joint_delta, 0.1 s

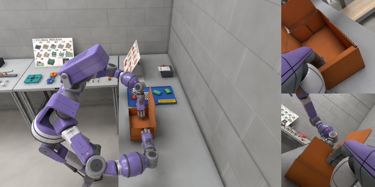R joints 78 46 -60 71 142 -74 -95, 499 -127 104, -6 62 -78, -8 78 62, 74, tips 15 1 125, 21 90 126, 4 89 126, -12 91 122. L joints 83 55 -71 96 94 -62 -53, 471 190 21, -1 12 -99, -10 99 12, 43, tips 15 -18 124, 21 -74 125, 4 -77 125, -12 -76 121. Torso joints 419. Base. Camera 465 -899 1093, 1 78 -62, 100 -1 0

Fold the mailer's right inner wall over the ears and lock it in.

R487481503499523512486493t500507501i500495500m500498500r500500500 L496494491491485503502507t500500500i499486501m500500501r500500500 B500500500
